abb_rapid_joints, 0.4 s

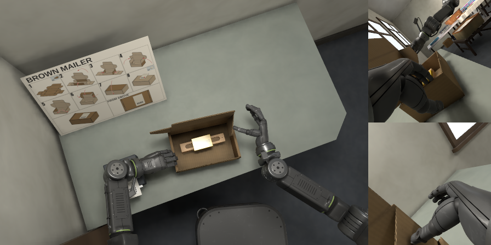R joints 17 11 -55 88 121 38 -14, 543 57 918, 60 78 -18, 79 -61 0, 73, tips 13 -5 105, 18 81 105, 4 80 105, -10 81 102, -23 82 89. L joints 7 48 -15 68 117 -77 -105, 414 321 829, 10 -44 -89, -18 88 -45, 44, tips 13 -11 105, 18 -67 106, 3 -69 106, -11 -69 102, -23 -70 91. Torso joints 798. Base. Camera 321 278 2092, 18 -2 -98, -8 -100 1
T_ROB_R: MoveAbsJ [16.9,11.2,-55.0,87.7,121.5,38.4,-14.3], vmax, fine, tool0;
T_ROB_R: g_MoveTo 73.1;
T_ROB_R: Set_thumb [12.6,-5.0,104.6];
T_ROB_R: Set_index [17.6,80.8,105.5];
T_ROB_R: Set_middle [3.6,80.5,105.2];
T_ROB_R: Set_ring [-10.5,80.8,102.2];
T_ROB_R: Set_little [-22.9,81.5,89.1];
T_ROB_L: MoveAbsJ [7.3,47.7,-15.4,68.4,117.3,-77.2,-104.6], vmax, fine, tool0;
T_ROB_L: g_MoveTo 44.4;
T_ROB_L: Set_thumb [12.7,-11.1,104.7];
T_ROB_L: Set_index [17.6,-67.1,105.5];
T_ROB_L: Set_middle [3.2,-69.3,105.5];
T_ROB_L: Set_ring [-10.8,-68.7,102.5];
T_ROB_L: Set_little [-22.8,-70.1,91.3];
Set_torso [798.1];
Set_base [0.0,0.0,0.0];

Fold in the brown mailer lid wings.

T_ROB_R: MoveAbsJ [25.2,16.0,-58.4,82.5,128.1,16.6,-12.5], vmax, fine, tool0;
T_ROB_R: g_MoveTo 74.8;
T_ROB_R: Set_thumb [13.7,-7.1,103.4];
T_ROB_R: Set_index [17.5,80.4,105.5];
T_ROB_R: Set_middle [3.6,80.2,105.2];
T_ROB_R: Set_ring [-10.4,80.5,102.2];
T_ROB_R: Set_little [-22.9,81.4,89.5];
T_ROB_L: MoveAbsJ [7.9,47.4,-16.4,67.8,116.0,-76.7,-104.2], vmax, fine, tool0;
T_ROB_L: g_MoveTo 29.4;
T_ROB_L: Set_thumb [12.0,-11.0,104.7];
T_ROB_L: Set_index [17.7,-67.5,105.5];
T_ROB_L: Set_middle [3.2,-57.2,105.0];
T_ROB_L: Set_ring [-10.8,-69.3,102.4];
Set_base [-0.1,-0.2,0.0];
